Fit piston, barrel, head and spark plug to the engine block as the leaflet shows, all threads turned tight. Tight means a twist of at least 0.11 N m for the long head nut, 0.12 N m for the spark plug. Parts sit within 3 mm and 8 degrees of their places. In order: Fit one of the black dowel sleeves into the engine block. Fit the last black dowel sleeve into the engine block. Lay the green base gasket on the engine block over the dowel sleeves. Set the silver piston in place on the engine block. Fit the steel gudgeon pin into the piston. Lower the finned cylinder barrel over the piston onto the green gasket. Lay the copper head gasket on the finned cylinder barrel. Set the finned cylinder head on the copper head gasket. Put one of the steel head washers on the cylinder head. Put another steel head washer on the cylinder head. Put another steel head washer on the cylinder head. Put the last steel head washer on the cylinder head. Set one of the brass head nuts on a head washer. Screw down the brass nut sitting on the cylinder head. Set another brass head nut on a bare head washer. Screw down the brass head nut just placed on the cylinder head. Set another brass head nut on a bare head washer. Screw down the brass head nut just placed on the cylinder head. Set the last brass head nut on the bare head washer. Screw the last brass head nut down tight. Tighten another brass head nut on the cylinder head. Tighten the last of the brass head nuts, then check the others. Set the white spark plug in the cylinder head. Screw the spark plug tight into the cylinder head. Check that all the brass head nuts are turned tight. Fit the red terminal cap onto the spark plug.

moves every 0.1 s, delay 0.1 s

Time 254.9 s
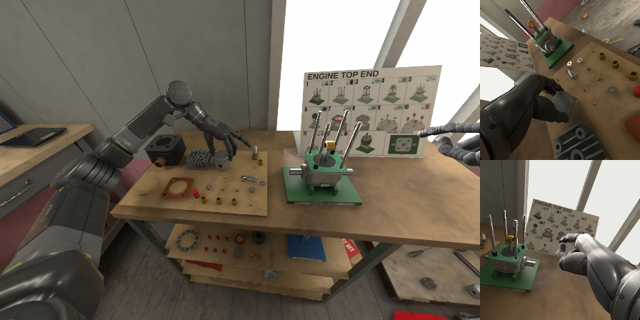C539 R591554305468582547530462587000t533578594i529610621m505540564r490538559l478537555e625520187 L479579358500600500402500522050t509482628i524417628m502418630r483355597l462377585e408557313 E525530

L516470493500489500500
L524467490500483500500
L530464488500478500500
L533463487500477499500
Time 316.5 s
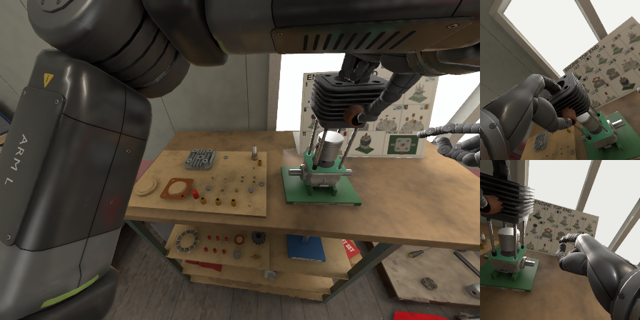C539 R591555305468582547530462587000t533578594i529610621m505540564r490538559l478537555e624519187 L553525321501588548493548412051t514492625i523426625m508427626r490457556l478458551e473496296 E525530

hold
L499502497e502501500
L498512497e503504503
L498518497e504506504
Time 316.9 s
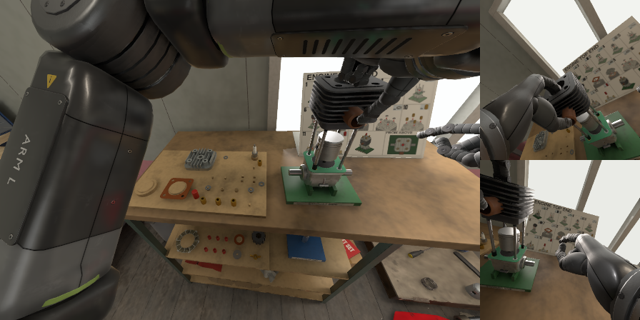C539 R591555305468582547530462587000t533578594i529610621m505540564r490538559l478537555e624520187 L553528320501588548493548412051t514492625i523426625m508427626r490457556l478458551e474496296 E525530

L498515498e504505503
L498510498e503504502
L498505497504500500500e503502500
L498501498e503501499
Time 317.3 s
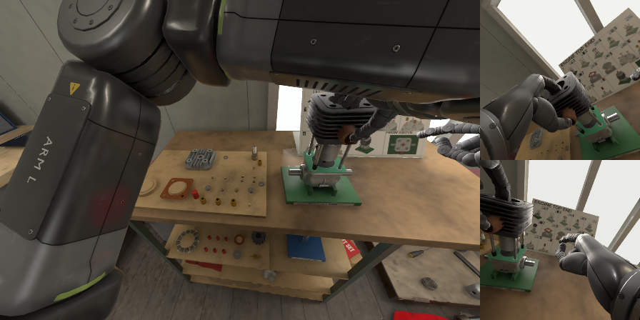C539 R591555305468582547530462587000t533578594i529610621m505540564r490538559l478537555e624519187 L553536320501588548493547412051t514492625i523426625m508427626r490457556l478458551e475499299 E525530

L498500498e502500499
L498498498e502499499
Le502499498
Le501498498
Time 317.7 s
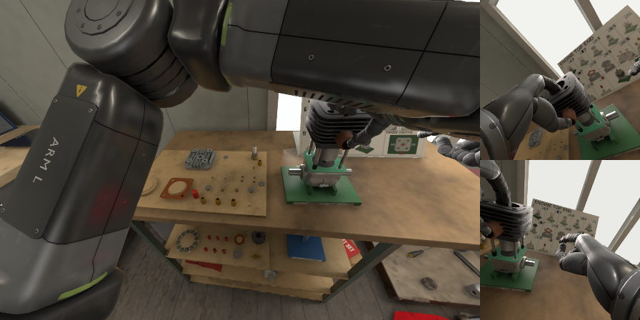C539 R591555305468582547530462587000t533578594i529610621m505540564r490538559l478537555e624520187 L553539320501588548493548413051t514492625i523426625m508427626r490457556l478458551e475500299 E525530

Le502498497
hold
L499497498e502500499
L499505498e503503501
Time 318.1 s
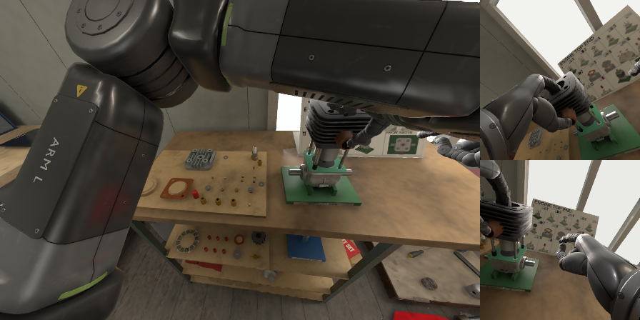C539 R591555305468582547530462587000t533578594i529610621m505540564r490538559l478537555e624519187 L553539320501588548493548413051t514492625i523426625m508427626r490457556l478458551e475500299 E525530

L498513498e503505503
L498517498e504506503
L498515498503500499500e504506503
L498513498e504506503
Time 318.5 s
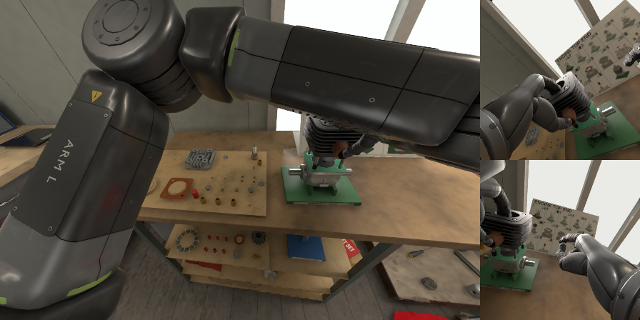C539 R591555305468582547530462587000t533578594i529610621m505540564r490538559l478537555e624519186 L553547320501588548493548412051t514492625i523426625m508427626r490457556l478458551e476503301 E525530

L498507498e504503501
Le503500499
Le502498498
Le501498498
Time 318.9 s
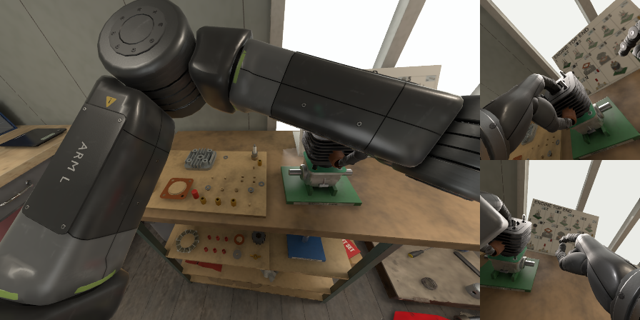C539 R591555305468582547530462587000t533578594i529610621m505540564r490538559l478537555e624519186 L553551320502588548493548412051t514492625i523426625m508427626r490457556l478458551e477505302 E525530

L499493498e501498498
Le502498497
Le501497497
hold
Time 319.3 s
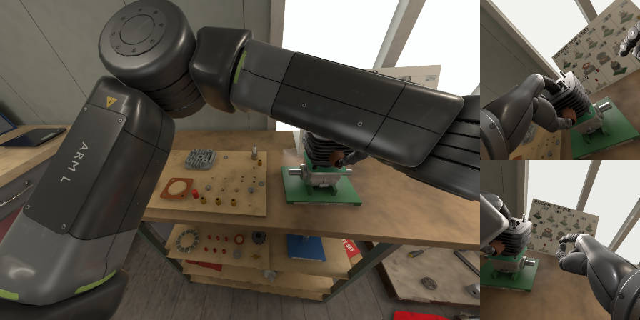C539 R591555305468582547530462587000t533578594i529610621m505540564r490538559l478537555e624519186 L553551320502588548493548412051t514492625i523426625m508427626r490457556l478458551e477505302 E525530

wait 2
L499495498e503499498
L499498498504500500500e503499498
L499499498506500500500e505499497
L498499497508500499500e506499496
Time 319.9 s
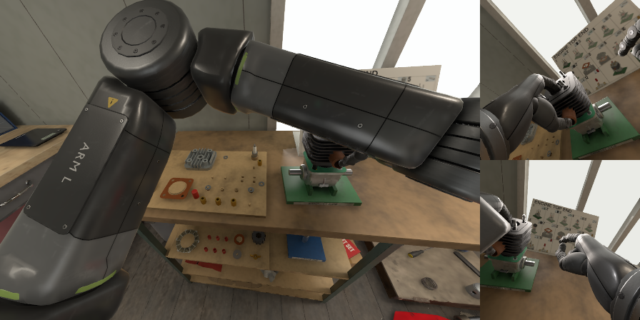C539 R591555305468582547530462587000t533578594i529610621m505540564r490538559l478537555e624519187 L553552320501588548493548413051t514492625i523426625m508427626r490457556l478458551e478505302 E525530

Le504498496
hold
hold
hold
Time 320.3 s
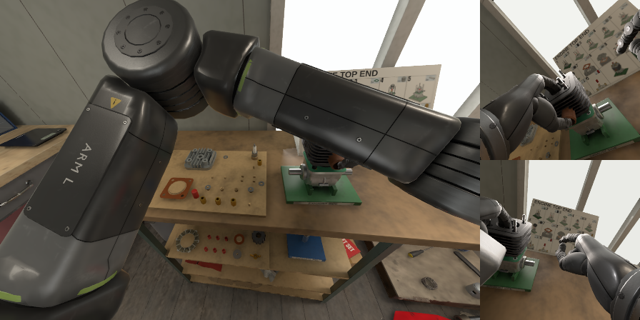C539 R591555305468582547530462587000t533578594i529610621m505540564r490538559l478537555e624519187 L553553320502586552493552415051t514492624i523426625m508427626r490457556l478458551e479505302 E525530

L499495499
hold
L498495499504500500500
L497494499
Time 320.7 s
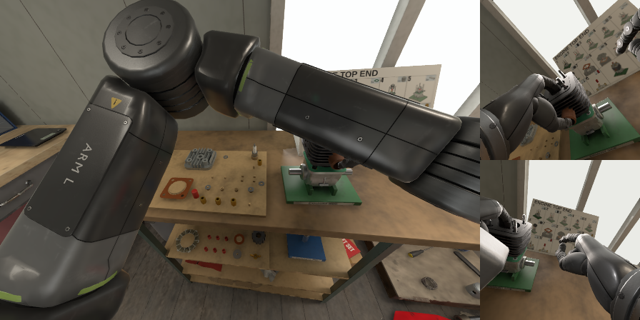C539 R591555305468582547530462587000t533578594i529610621m505540564r490538559l478537555e624519187 L553553320502586552494552415051t514492624i523426625m508427626r490457556l478458551e479505302 E525530

hold
L498495499
hold
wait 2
L498495499505500499500
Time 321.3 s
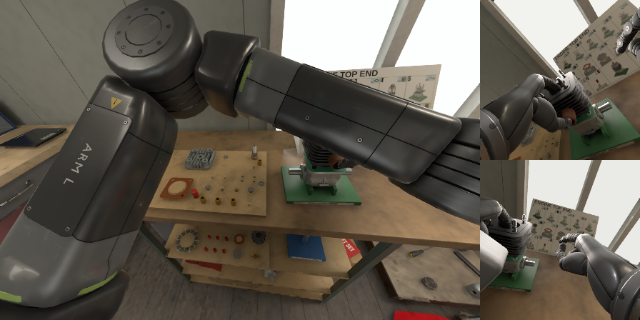C539 R591555305468582547530462587000t533578594i529610621m505540564r490538559l478537555e624519187 L553553320502585552493552415051t514492624i523426625m508427626r490457556l478458551e479505302 E525530

L498495498506500499500
Le503498497
L498495499e503498497
Le502498498
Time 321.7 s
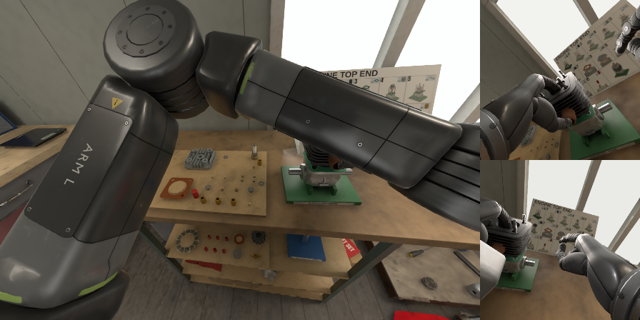C539 R591555305468582547530462587000t533578594i529610621m505540564r490538559l478537555e624519187 L553553320502584554493554416051t514492624i523426625m508427626r490457556l478458551e479505302 E525530

Le502498498
Le501498498
hold
hold
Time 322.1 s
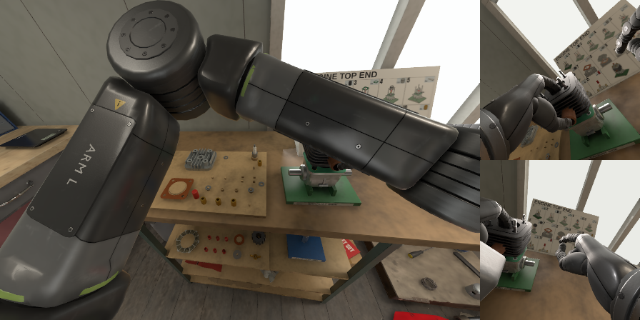C539 R591555306468582547530462587000t533578594i529610621m505540564r490538559l478537555e624519187 L553553320502584554493554416051t514492624i523426625m508427626r490457556l478458551e479505302 E525530

Lt504459490i499515496m498516493r500500499
Lt503464493i499512497m498513494
Lt503468495i500510498m498511495
Lt503471496i500509498m499510496
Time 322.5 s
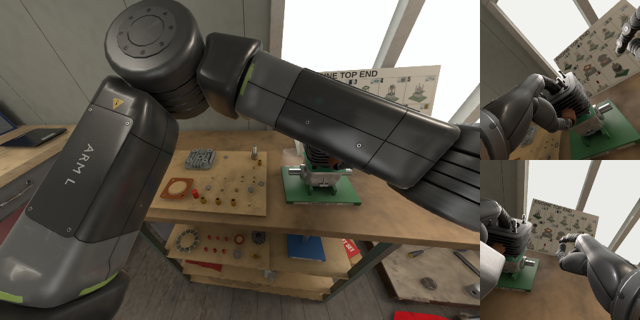C539 R591555306468582547530462587000t533578594i529610621m505540564r490538559l478537555e624519187 L553553320502584554493554416051t514493624i522426625m507427626r490457556l478458551e479505302 E525530

Lt503473497i500508499m499509497
Lt503475498i500507499m499508497
Lt503476498i500507499
Li500507499m498508497
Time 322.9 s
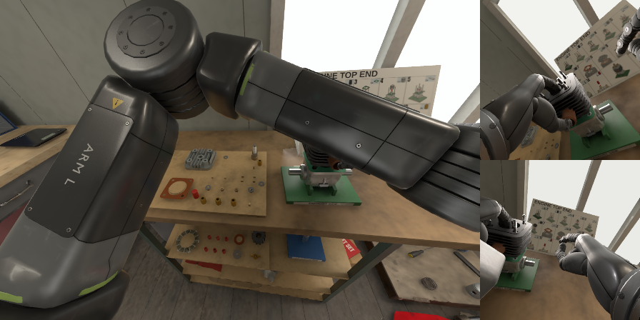C539 R591555306468582547530462587000t533578594i529610621m505540564r490538559l478537555e624519187 L553553321502584554494554416053t514494624i523425625m508427626r490457556l478458551e479505302 E525530

Lt502477498i500506499
Lm499508497
L499497498
L499497499m499508497
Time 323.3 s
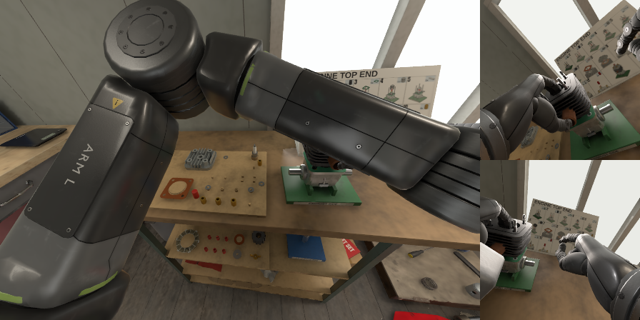C539 R591555306468582547530462587000t533578594i529610621m505540564r490538559l478537555e624519187 L553553320502584555494555417054t514494624i523424626m507426626r490457556l478458551e479505302 E525530

L499496500t503478499
L498496500e500499499
L497496499e500499499
L497497498e501499499
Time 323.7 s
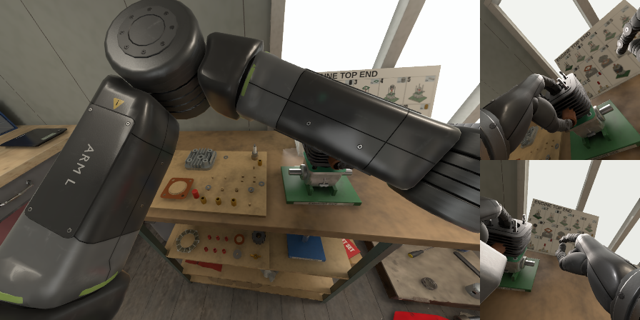C539 R591555306468582547530462587000t533578594i529610621m505540564r490538559l478537555e624519187 L553552321502584555494555417054t514495624i523424626m507426626r490457556l478458551e479505302 E525530

L498497498e503499498
Le502499498
Le502499498
hold
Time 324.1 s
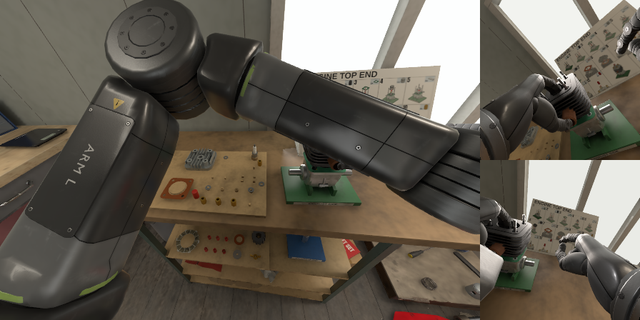C539 R591555306468582547530462587000t533578594i529610621m505540564r490538559l478537555e624519187 L553553321502584555494555417054t514494624i523424626m507426626r490457556l478458551e479505302 E525530

hold
hold
hold
L499497498
